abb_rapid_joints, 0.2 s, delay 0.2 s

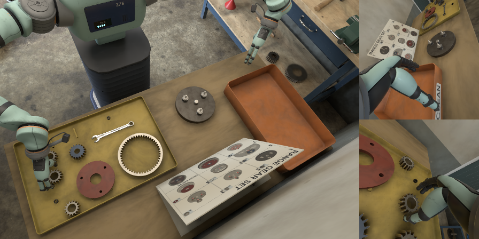R joints 80 87 -89 107 71 -66 103, 534 -407 43, -1 0 -100, 88 -48 -1, 60, tips 13 3 104, 21 76 105, 5 76 105. L joints 58 111 -57 95 160 -70 -40, 437 461 178, 0 0 -100, -64 77 0, 81, tips 13 10 103, 18 -89 104, 3 -90 105. Torso joints 227. Base. Camera 833 -184 890, -32 29 -90, 47 88 12
T_ROB_R: MoveAbsJ [80.4,87.0,-89.0,106.5,71.3,-65.9,102.9], vmax, fine, tool0;
T_ROB_R: g_MoveTo 60.5;
T_ROB_R: Set_thumb [12.6,2.6,104.4];
T_ROB_R: Set_index [20.6,75.6,105.1];
T_ROB_R: Set_middle [5.4,75.8,105.1];
T_ROB_L: MoveAbsJ [58.4,111.3,-57.4,94.6,160.3,-70.0,-40.3], vmax, fine, tool0;
T_ROB_L: g_MoveTo 80.6;
T_ROB_L: Set_thumb [12.7,10.3,103.3];
T_ROB_L: Set_index [17.8,-89.0,104.3];
T_ROB_L: Set_middle [3.4,-89.5,105.2];
Set_torso [226.7];
Set_base [0.0,0.0,0.0];

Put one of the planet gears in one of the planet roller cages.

T_ROB_R: MoveAbsJ [78.4,85.8,-89.7,105.8,67.8,-64.1,104.6], vmax, fine, tool0;
T_ROB_R: g_MoveTo 60.2;
T_ROB_R: Set_thumb [12.6,3.3,104.3];
T_ROB_R: Set_index [20.5,75.0,105.1];
T_ROB_R: Set_middle [5.3,75.3,105.1];
T_ROB_L: MoveAbsJ [58.3,111.3,-57.4,94.7,160.3,-70.0,-40.4], vmax, fine, tool0;
